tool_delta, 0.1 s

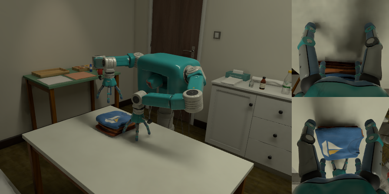R -209 482 1354, -1 100 -1, 100 1 6, 126, tips 0 -73 123, 73 0 123, 0 73 123, -73 0 123. L -34 631 1191, -6 100 5, 6 6 -100, 126, tips 0 72 124, 73 0 123, 0 -72 123, -72 0 123. Base. Camera 655, 1 33 94, 100 -3 0

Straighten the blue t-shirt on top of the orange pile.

Ri500500500m500500500r499500500 L498498501500500500500i500500500m500500500r500500500
